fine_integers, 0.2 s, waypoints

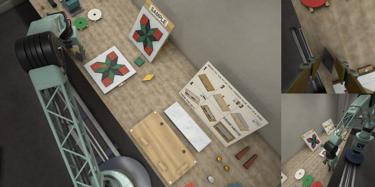R 842 -328 38, -1 0 -100, -47 -88 0, 50. Base. Camera 23 -239 1272, 27 -19 -94, -61 -79 -1
84158,-32789,3790,-30494,7537,91,4996,0,0,0

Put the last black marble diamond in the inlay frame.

84140,-32800,3598,-30495,7538,33,4996,2,4,-2
